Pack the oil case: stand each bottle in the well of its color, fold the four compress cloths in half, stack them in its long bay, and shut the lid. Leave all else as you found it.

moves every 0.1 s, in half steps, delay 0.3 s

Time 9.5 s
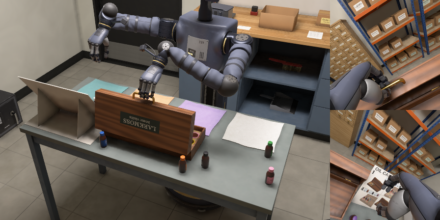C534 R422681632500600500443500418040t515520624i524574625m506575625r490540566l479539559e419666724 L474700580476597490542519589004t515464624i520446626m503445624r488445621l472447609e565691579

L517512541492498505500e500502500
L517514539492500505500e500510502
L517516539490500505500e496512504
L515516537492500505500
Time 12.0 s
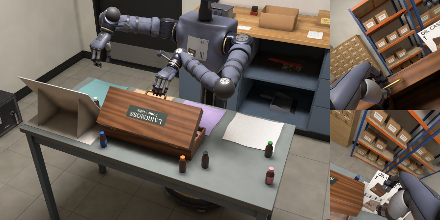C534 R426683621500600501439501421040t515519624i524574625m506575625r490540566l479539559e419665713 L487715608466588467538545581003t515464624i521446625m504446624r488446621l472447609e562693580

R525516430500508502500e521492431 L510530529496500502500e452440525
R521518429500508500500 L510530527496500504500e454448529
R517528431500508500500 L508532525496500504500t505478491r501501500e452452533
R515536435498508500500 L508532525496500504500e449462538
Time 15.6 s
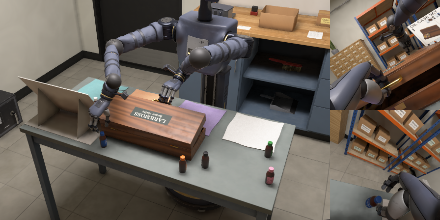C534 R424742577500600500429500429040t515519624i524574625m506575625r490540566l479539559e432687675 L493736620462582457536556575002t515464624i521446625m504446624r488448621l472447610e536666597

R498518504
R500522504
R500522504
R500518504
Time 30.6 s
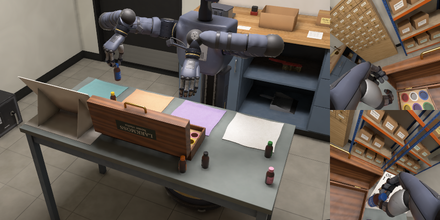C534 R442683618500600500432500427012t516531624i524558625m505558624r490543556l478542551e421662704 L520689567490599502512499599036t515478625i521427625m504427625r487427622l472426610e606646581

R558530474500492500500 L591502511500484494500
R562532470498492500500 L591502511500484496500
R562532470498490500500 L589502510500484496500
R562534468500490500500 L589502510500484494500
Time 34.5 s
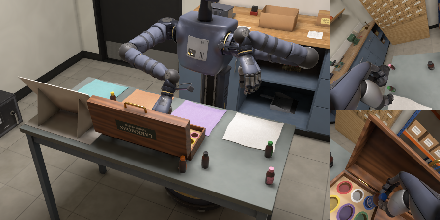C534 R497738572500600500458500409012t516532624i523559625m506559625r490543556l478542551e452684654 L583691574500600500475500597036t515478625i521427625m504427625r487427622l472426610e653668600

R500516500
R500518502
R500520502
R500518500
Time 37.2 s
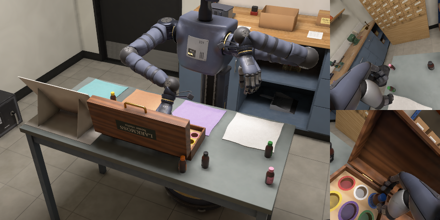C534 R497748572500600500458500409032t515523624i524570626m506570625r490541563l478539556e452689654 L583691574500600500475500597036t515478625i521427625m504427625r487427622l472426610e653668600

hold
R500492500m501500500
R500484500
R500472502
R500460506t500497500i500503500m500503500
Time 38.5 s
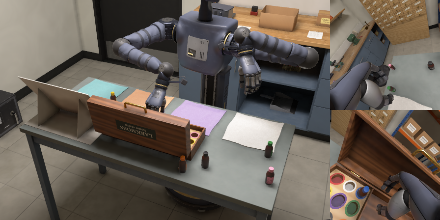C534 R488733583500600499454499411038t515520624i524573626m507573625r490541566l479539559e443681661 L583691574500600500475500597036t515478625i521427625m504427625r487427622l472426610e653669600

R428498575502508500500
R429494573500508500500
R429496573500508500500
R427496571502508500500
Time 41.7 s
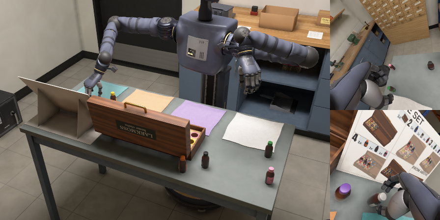C534 R402751655500600500430500429038t515520624i524573626m506573625r490541566l479539559e424683752 L583691574500600500475500597036t515478625i521427625m504427625r487427622l472426610e653668600

Rt500503500i500494500m500495500
Rt500503500i500494500m500495500
Rt500503500i500494500m500495500
Rt500504500i500494500m500495500
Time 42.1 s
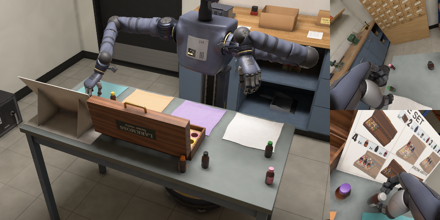C534 R402751655500600500430500429025t515526624i524565626m506566625r490541566l479539559e424683752 L583691574500600500475500597036t515478625i521427625m504427625r487427622l472426610e653668600

Rt500504500i500493499m500495500
Rt500499500i500499499m500495500
Rm500495500
Rm500494500
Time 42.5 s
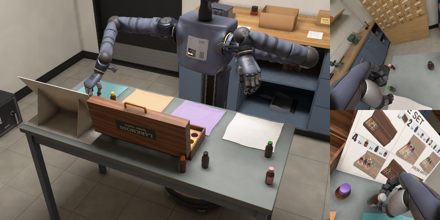C534 R402751655500600500430500429016t515529624i524559626m506560625r490541566l479539559e424683752 L583691574500600500475500597036t515478625i521427625m504427625r487427622l472426610e653668600

Rt500507499i499496499m500499499
Rt501514497i499493499m499498498r500500497l500500498
Rt500512498i499495499m499499498
Rt501511497i499494498m500496497r500500497l500500497
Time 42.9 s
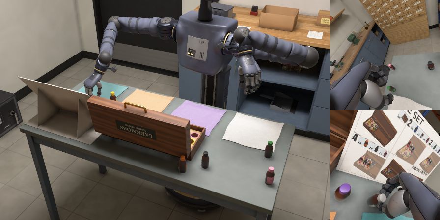C534 R402751655500600500430500429016t515526625i524559625m507555626r490541566l479539559e424683752 L583691574500600500475500597036t515478625i521427625m504427625r487427622l472426610e653668600

Rt501511497i498492497m500495497r500500497
Rt502512496r500500497l501501498
Rt502512497r500500497l501501498
Rr500500497l500501498
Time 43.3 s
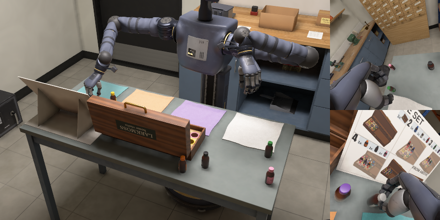C534 R402751655500600500430500429013t515530624i524558626m506557625r490540563l479540557e424683752 L583691574500600500474500597036t515478625i521427625m504427625r487427622l472426610e653668600

Rl500500498
Rm500495498r500501497l500500498
hold
Rl500501498
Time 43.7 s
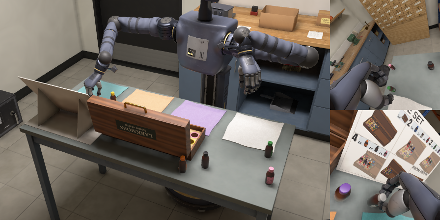C534 R402751655500600500430500429013t515530624i524558626m506557625r490541559l479541554e424683752 L583691574500600500474500597036t515478625i521427625m504427625r487427622l472426610e653668600

R500494500
R500488500r499501499
R500478500
R502468500
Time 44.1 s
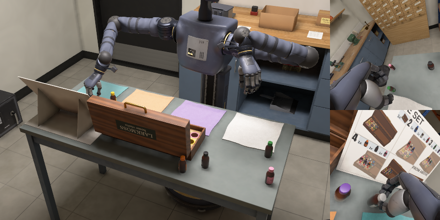C534 R402751655500600500430500429013t515530624i524558626m506556625r490541557l479541552e424683752 L582691574500600500475500597036t515478625i521427625m504427625r487427622l472426610e653668600

R502458500
R500450500t502514496i498491497r500501499
R500440500t502516496i498490497m499494498
R504432498t502517495i498489496m499494497
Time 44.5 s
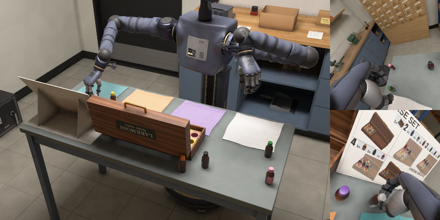C534 R402745655500600500429500429013t515529624i524558626m506556625r490542556l478541551e424682752 L582691574500600500475500597036t515478625i521427625m504427625r487427622l472426610e653668600

R519428489500498500500
R536432478502496500500e491484481 Le498500500
R557454466502494500500e486486469
R573478457500492500500e485492459
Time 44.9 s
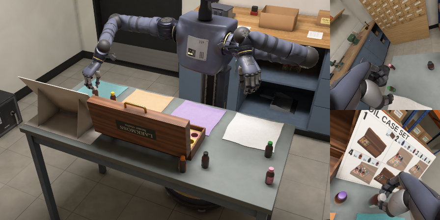C534 R403732655500600500429500429012t515530624i524558626m506556625r490543556l478542551e425680754 L582691574500600500475500597036t515478625i521427625m504427625r487427622l472426610e653668600

R582494452500492500500e482498449
R582498452500492500500e482498443
R581500454500492500500e485494435
R581498454500492500500
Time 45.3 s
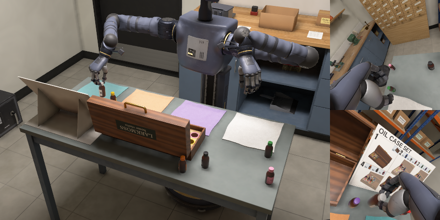C534 R416724647500600500433500426012t514530624i524558626m506556625r490543556l478542551e423678748 L583691574500600500474500597036t515478625i521427625m504427625r487427622l472426610e653668600

R581498454500492500500
R582498452500492498500
R582500452500492498500
R580500452500492500500
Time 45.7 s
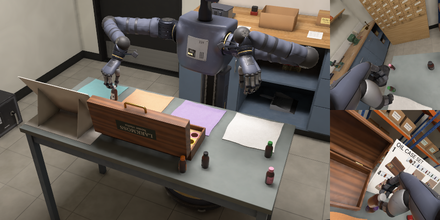C534 R433723637500600500438500422012t514530624i524558626m506556625r490543556l478542551e419677734 L582691574500600500474500597036t515478625i521427625m504427625r487427622l472426610e653668600

R580500450500492500500
R580502450500492500500
R578504447500494500500
R578504447500494500500e525496404
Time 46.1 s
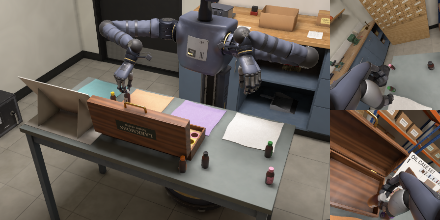C534 R451724627500600500442500418012t514530624i524558626m506556625r490543556l478542551e418677716 L582691574500600500474500597036t515478625i521427625m504427625r487427622l472426610e653668600

R578504447500494500500e531496406
R576504447498494500500e536496410 L500500500
R576506447498494500500
R576506445498492500500
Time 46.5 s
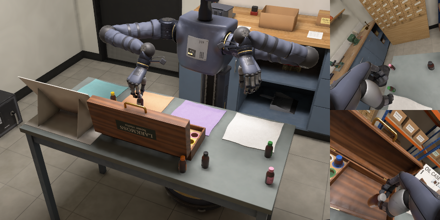C534 R468724615500600501446500416012t514530624i524558626m506556625r490543556l478542551e422676695 L582690574500600500475500597036t515478625i521427625m504427625r487427622l472426610e653668600

R576506447500492500500i498488495m500495498
R576504447500494500500
R576506445500494500500
R576506445498494500500
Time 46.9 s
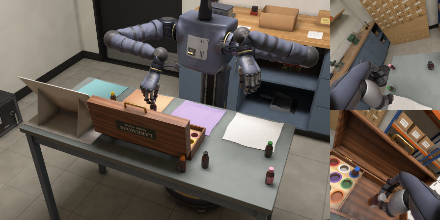C534 R484726603500600500451500413012t514530624i524558626m506556625r490543556l478542551e430676676 L582691574500600500475500597036t515478625i521427625m504427625r487427622l472426610e653667600

R572504447498494498500
R566504447500494498500
R554506444500494500500
R538508441
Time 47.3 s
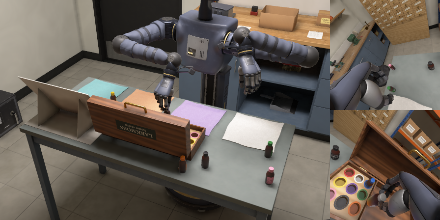C534 R501727592500600500455500411012t514530624i525557625m506556625r490543556l478542551e443677661 L582691574500600500474500597036t515478625i521427625m504427625r487427622l472426610e653667600

R516506439498498500500
R498506442
R488510449
R487514457t504517495
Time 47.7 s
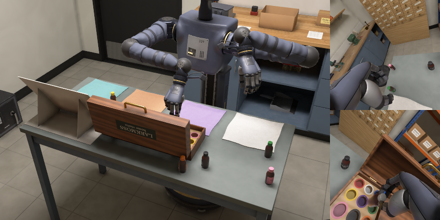C534 R511729579500600501458501409012t514530624i525557625m506556625r490543556l478542551e455677651 L583691574500600500474500597036t515478625i521427625m504427625r487427622l472426610e653667600

R490520469
R493526479
R497526490
R498522498
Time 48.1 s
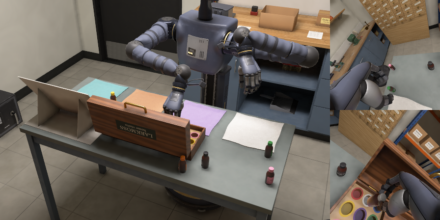C534 R510731568500600501458501409012t514530624i525557625m506556625r490543556l478542551e461679647 L582691574500600500475500597036t515478625i521427625m504427625r487427622l472426610e653667600

R500516502
R500510502t504517495i496488495
hold
R500500500
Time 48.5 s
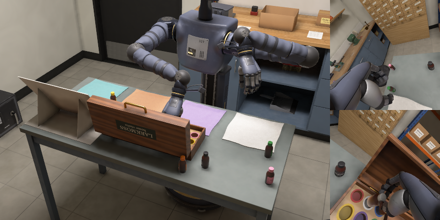C534 R509737566500600500458500409012t514530624i525557625m506556625r490543556l478542551e462682647 L582691574500600500475500597036t515478625i521427625m504427625r487427622l472426610e653667600

hold
hold
R500502500
R500504500
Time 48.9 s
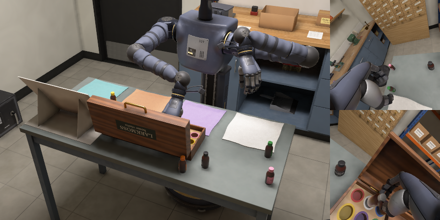C534 R509738566500600500458500409012t515530624i523558625m506556625r490543556l478542551e462682647 L583691574500600500474500597036t515478625i521427625m504427625r487427622l472426610e653667600

R500510500
R500514500
R500516500
R500518500e502526502
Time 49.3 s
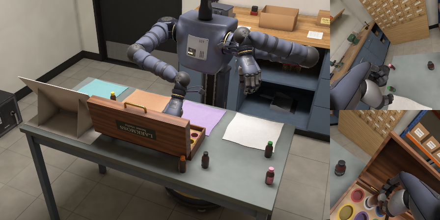C534 R509738566500600500458500409012t515530624i523558625m506556625r490543556l478542551e462683647 L582691574500600500474500597036t515478625i521427625m504427625r487427622l472426610e653667600

R500520502e502532502
R498520502e502528502
R498518500
R500516500
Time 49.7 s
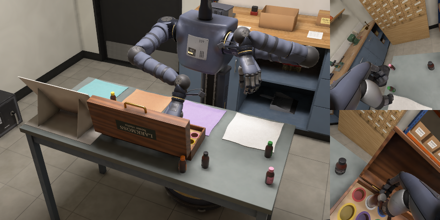C534 R509742566500600500458500409012t515530624i523558625m506556625r490543556l478542551e463686647 L582691574500600500475500597036t515478625i521427625m504427625r487427622l472426610e653667600

R502514500t503517495i498487495m500496499
R500512500
R500508502
R500504502
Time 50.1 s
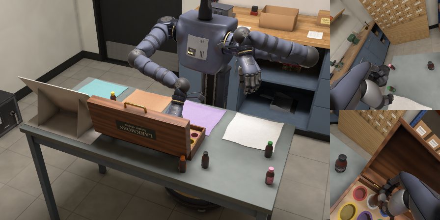C534 R509746566500600500458500409012t515530624i523558625m506556625r490543556l478542551e463690647 L582691574500600500475500597036t515478625i521427625m504427625r487427622l472426610e653667600

hold
hold
hold
R500500500t501509498i498493498m500498499
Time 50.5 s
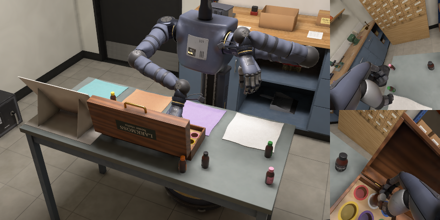C534 R509748566500600500458500409012t515530624i524557625m506556626r490543556l478542551e463691648 L582691574500600500475500597036t515478625i521427625m504427625r487427622l472426610e653667600

Rt499500500i500499500m500499500
Rt500498500i500501500m500502500
Rt500497500i500503500m500503500
Rt501497500i500504500m500504500
Rt501494500i500510500m500511500r500499502l500499502
Ri500510500m500511500r500497503l500499504
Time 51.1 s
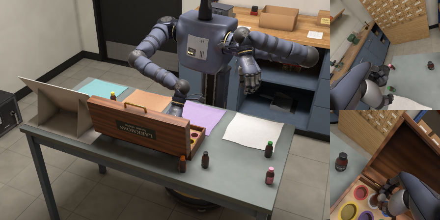C534 R509748566500600500458500409015t514528625i524558626m506557626r490543556l478542551e463691647 L582691574500600500475500597036t515478625i521427625m504427625r487427622l472426610e653667600

Rt500498500r500498506l500499503
Rr500499504l501499505
hold
Rr500500502l501499504
